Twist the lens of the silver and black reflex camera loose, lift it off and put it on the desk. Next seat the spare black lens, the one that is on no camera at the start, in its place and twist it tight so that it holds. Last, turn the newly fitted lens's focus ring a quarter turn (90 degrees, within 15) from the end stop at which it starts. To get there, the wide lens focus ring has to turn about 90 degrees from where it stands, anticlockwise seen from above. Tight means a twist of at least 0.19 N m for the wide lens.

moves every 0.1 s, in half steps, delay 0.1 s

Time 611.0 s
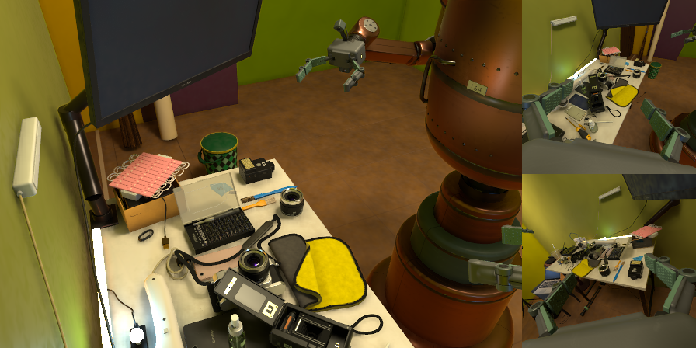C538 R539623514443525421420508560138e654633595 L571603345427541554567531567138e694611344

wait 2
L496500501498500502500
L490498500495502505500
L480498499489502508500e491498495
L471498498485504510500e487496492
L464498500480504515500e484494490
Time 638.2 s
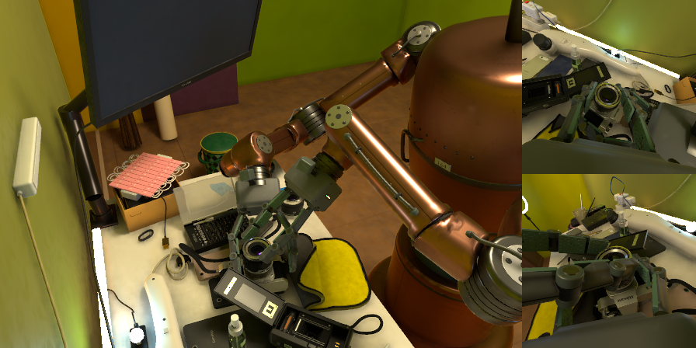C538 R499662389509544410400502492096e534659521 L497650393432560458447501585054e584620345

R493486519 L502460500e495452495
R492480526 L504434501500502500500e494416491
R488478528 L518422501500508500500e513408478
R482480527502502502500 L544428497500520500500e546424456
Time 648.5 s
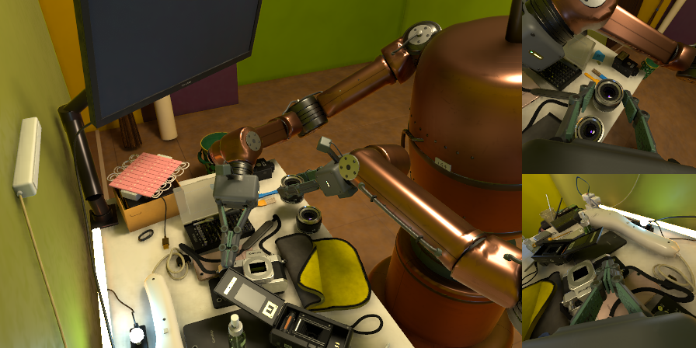C538 R480666397490549413401500512000e531655525 L518657448440560552566501575061e596620336

L502462435500464500500
L502488425502458500500e529486481
L504498422502458500500e530492485
L504504420500456500500e524496486
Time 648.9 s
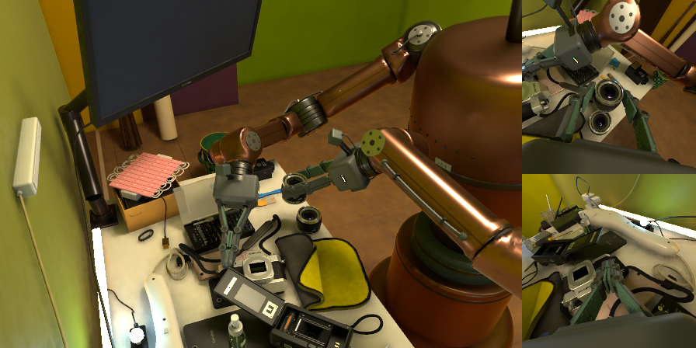C538 R480666397490549413401500512000e531655525 L519650437430560539549500587061e600615333

L504502422500456500500e519500491
L504504422498456500500e511500494
L504502422500456500500e510500496
L506504422500456498500e506502497
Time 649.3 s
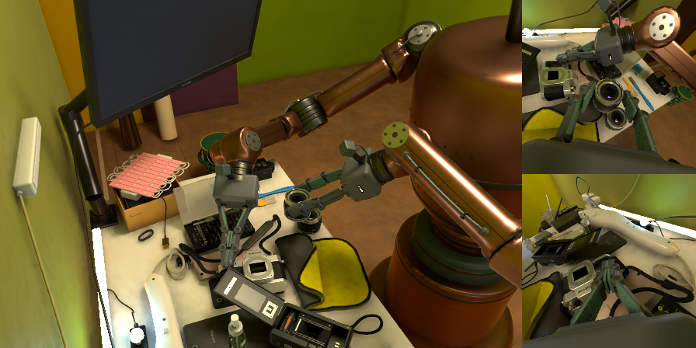C538 R480666397490549413401500512000e531655525 L520650424422560519524500597061e604614331

L506504424500456500500e502502500
L505504426500458500500
L504502435498464500500
L502502451500472498500
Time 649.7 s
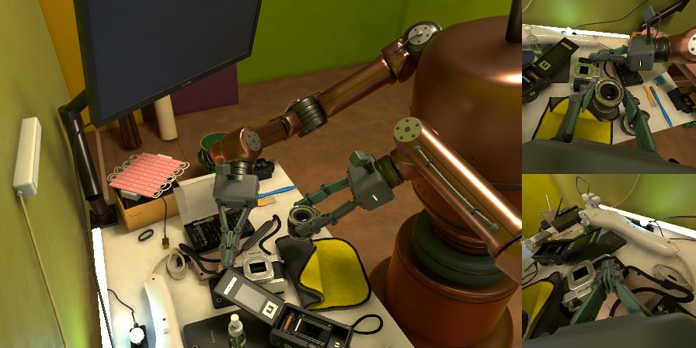C538 R480666397490549413401500512000e531655525 L521651411420560499499500600061e605615330

L501502467500482498500
L499502484500490500500
hold
hold
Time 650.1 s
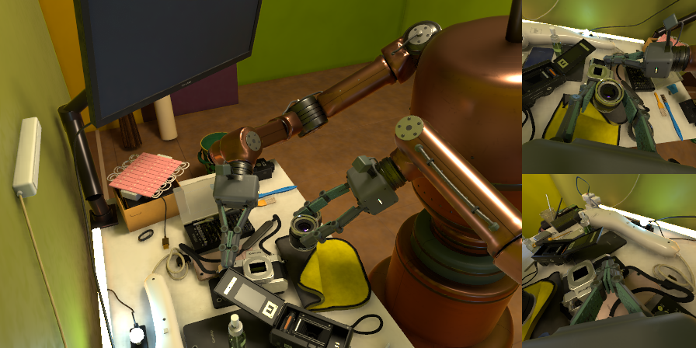C538 R480666397490549413401500512000e531655525 L521651405421560490488500599061e605615330

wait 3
L498502500
hold
hold
L489500494500496500500
L473500486500494500500
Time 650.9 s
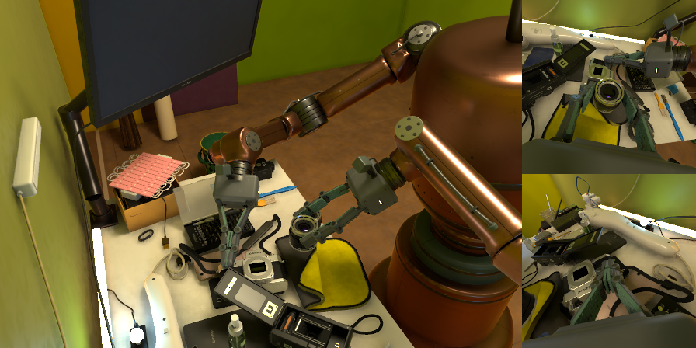C538 R480666397490549413401500512000e531655525 L521651405421560490488500599061e605615330

L447500474500486500500
L427500463500482500500
L410498454500478500500e461504522
L405498450500478500500e461502524
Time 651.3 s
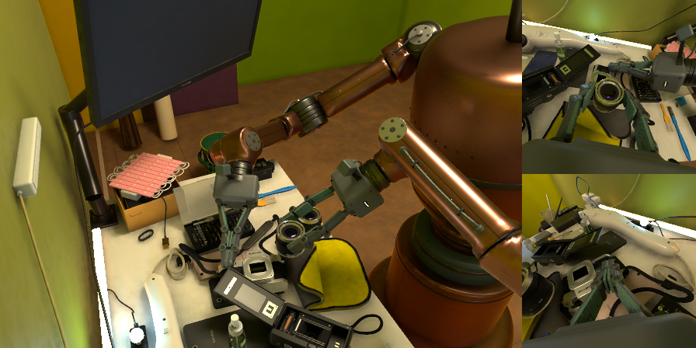C538 R480666397490549413401500512000e531655525 L512651401422560483479500598061e602617332

L416506457500480500500e465504522
L436514466500484502500
L462524480
L482528491
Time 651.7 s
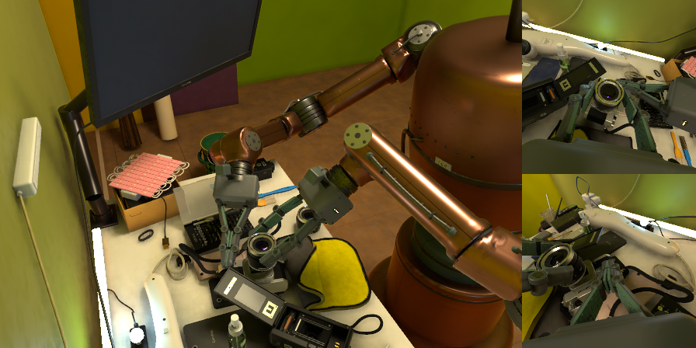C538 R480666397490549413401500512000e532655525 L498652393424560474468500595061e595617336

L495526497
L500522500500500500500
hold
R500526502
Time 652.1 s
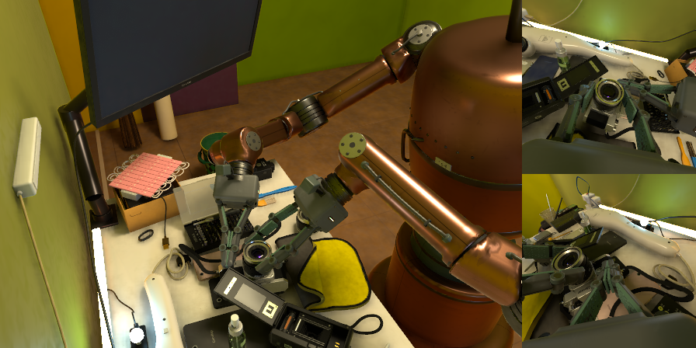C538 R480666397490549413401500512000e532655525 L497656393424560474468500595061e595620337

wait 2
L500510500500504498500
L500510500500510498500
L500510498500520498500
L500510498500530498500
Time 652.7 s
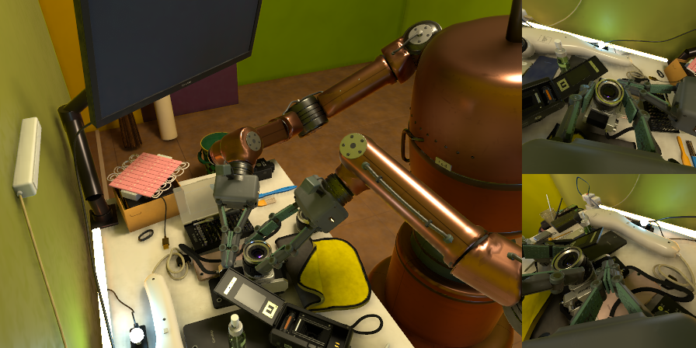C538 R480666397490549413401500512000e532655525 L497656393424559475469500595061e596620336

L500510498500538498500
L499510496500544498500
L499510496500546498500
L501510496500546498500
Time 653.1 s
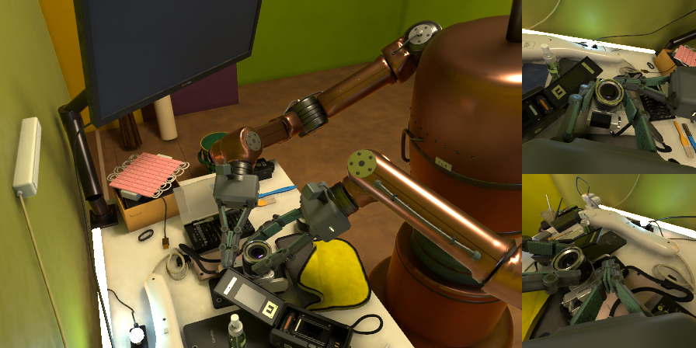C538 R480666397489549413401500512000e532655525 L497656392420559491489500599061e605617331

L501510496500546498500e551466476
L501512496500546498500
L501512496500546498500
L499512496500546498500
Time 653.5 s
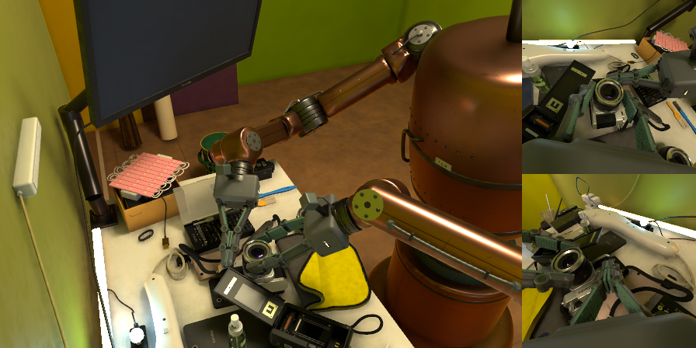C538 R480666397489549413401500512000e532656525 L497656392420559512515500599061e615611326

L499512496500544498500
L499512494498544498500
L497512494498544498500
L497512494498546498500
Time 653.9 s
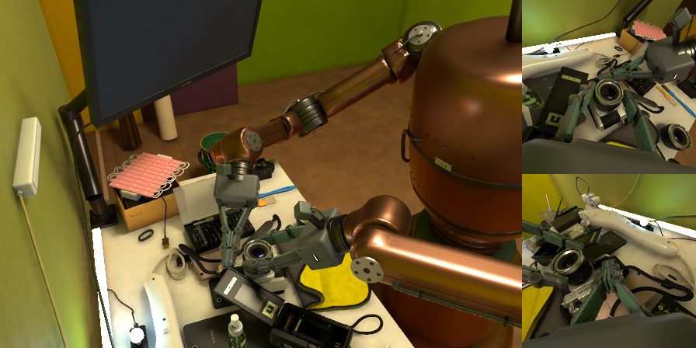C538 R480666397489549413401500512000e531656525 L497656392428560535544500590061e619610324

L497512494498544498500
L497512496498540500500
L498510498500530500500
L498510498500522500500
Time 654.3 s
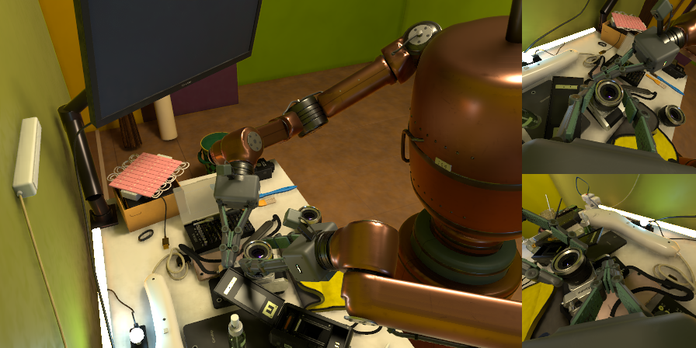C538 R480666397489549413401500512000e531656525 L497656391440560553566500575061e618619326

hold
hold
hold
L501510504498508498500
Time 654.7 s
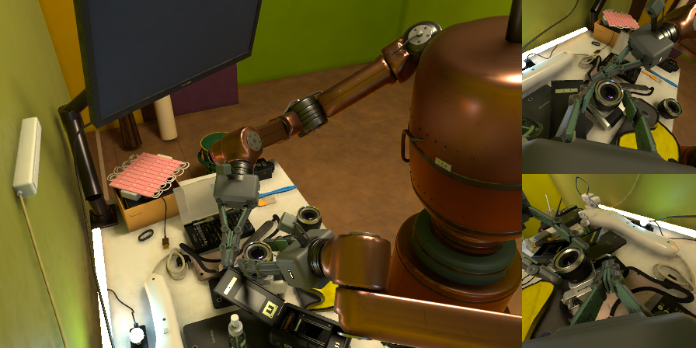C538 R480666397489549414401500512000e531656525 L497656390444559557572500570061e617622327

L501510504498512498500
L501510504498514500500
L501510504500514500500
hold
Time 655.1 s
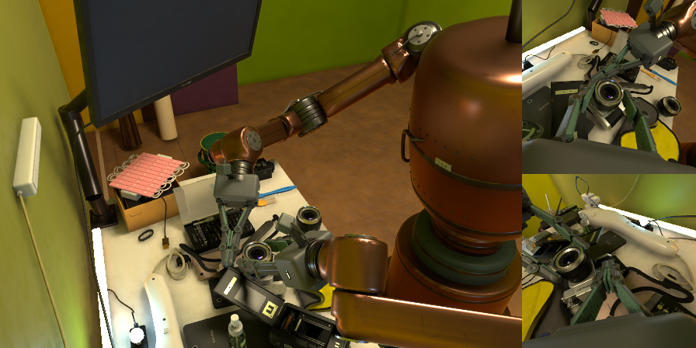C538 R480666397489549414401500512000e531655525 L496656390446560559574500567061e616622327

hold
L503510506
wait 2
L503510506498508498500
L501510506498512498500
L501510506500516498500
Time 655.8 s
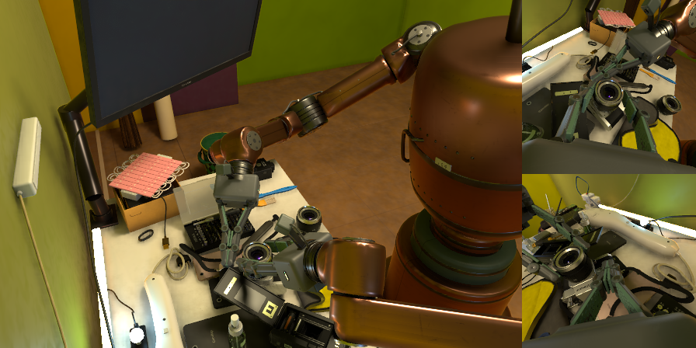C538 R480666397489549414401500512000e531655525 L496656390447559560575501566061e615623327

L501510506500516498500
hold
hold
hold
